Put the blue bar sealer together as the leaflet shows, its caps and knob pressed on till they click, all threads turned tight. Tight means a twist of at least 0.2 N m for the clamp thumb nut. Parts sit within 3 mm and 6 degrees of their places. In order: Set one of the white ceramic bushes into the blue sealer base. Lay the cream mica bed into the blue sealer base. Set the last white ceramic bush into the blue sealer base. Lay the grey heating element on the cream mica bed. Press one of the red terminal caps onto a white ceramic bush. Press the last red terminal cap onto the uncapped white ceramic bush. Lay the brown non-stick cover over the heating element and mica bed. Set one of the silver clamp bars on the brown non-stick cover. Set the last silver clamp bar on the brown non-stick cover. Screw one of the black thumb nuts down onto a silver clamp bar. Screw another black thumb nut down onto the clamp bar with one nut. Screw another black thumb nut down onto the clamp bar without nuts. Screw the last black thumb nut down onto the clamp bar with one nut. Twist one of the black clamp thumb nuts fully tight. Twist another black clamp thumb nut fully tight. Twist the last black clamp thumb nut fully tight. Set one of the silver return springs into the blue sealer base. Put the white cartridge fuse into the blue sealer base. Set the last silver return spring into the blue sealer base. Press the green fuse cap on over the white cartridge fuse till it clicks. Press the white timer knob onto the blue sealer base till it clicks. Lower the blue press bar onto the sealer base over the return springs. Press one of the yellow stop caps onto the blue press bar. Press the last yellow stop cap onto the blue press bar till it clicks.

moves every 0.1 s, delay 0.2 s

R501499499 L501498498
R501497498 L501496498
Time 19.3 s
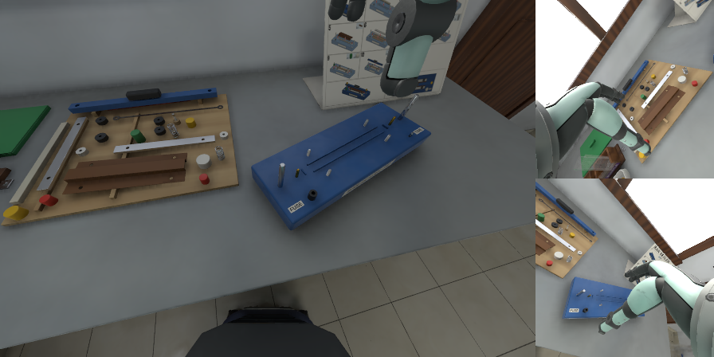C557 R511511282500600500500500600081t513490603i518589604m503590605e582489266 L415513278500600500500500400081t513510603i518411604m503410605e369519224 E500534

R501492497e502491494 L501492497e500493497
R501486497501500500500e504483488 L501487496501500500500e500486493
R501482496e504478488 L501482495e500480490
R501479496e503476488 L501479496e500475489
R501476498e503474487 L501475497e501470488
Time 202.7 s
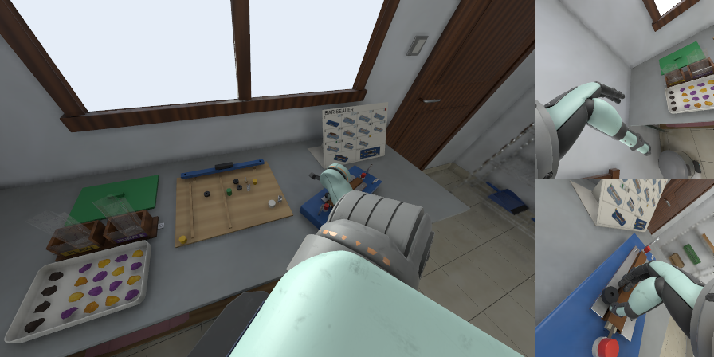C546 R570645371500600500576500565032t509516604i520560605m505559605e570621285 L374528221500600500579500439081t513510603i518411604m503410605e422504142 E448544

R499499477t502503500e504501478
R520499470t501501500e519494468
R527499484e519492483
R522499505m499496499e512493505
R507498520i499496499m498499500e499498522
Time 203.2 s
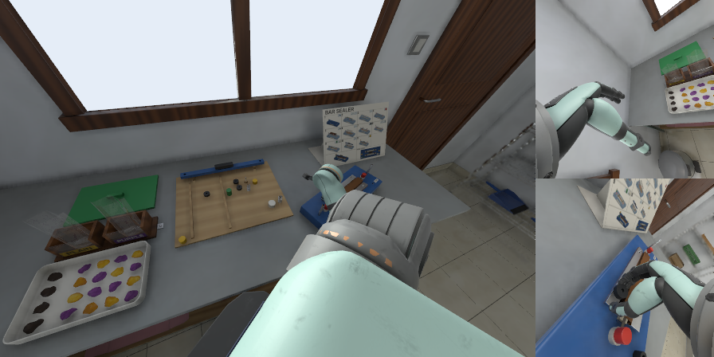C546 R566645366500600501576500565034t513518604i521566606m506564606e569622280 L374528221500600500579500439081t513510603i518411604m503410605e423504141 E448544

R484498527m499501500e486504531
R474499514t503503500i500500499m500501501
R478500495t505507500i500501500
R499499477t501503500
R521498469t500501500e517494467
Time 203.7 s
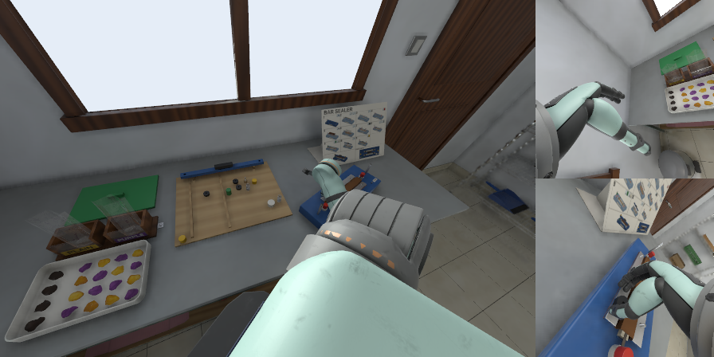C546 R563645374500600500576500565031t512516604i520560605m505560605e566622290 L374528221500600500579500439081t513510603i518411604m503410605e421504142 E448544

R528499483m498494498
R524499504i498494500m499494498
R507498520i499496500m497498499
R487498525i500499500m497501500
R475499513m499501501e483506518
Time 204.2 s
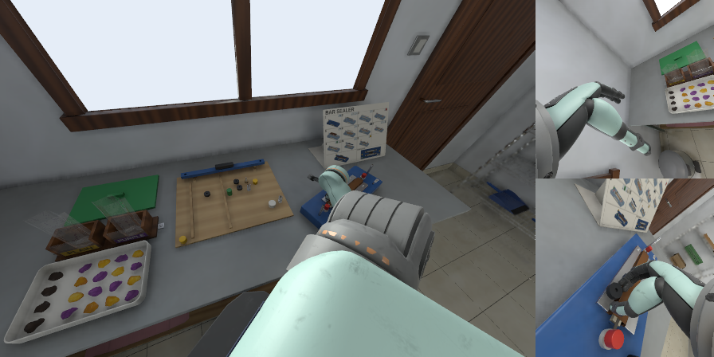C546 R570645368499600501576500565029t513519604i520561605m507558604e572620282 L375528221500600500579500439081t513510603i518411604m503410605e423504141 E448544

R477499496t510507500e488506499
R499500478t503502500e502502478
R519499470500499500500m501500500e517494467
R521499483500492500500m499493498
R513499500499485500500m499493498
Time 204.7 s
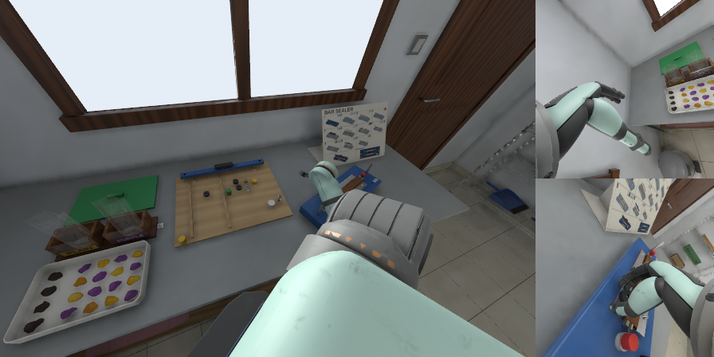C546 R563645369500600501576500565033t513518604i520560605m507567607e567622284 L374528221500600500579500439081t513510603i518411604m503410605e422504141 E448544

R503498508499483500500i497493499
R497499509500481500500
R496500507500474500500i500499500
R498499503500469500500m500501500
R500499501500466501500
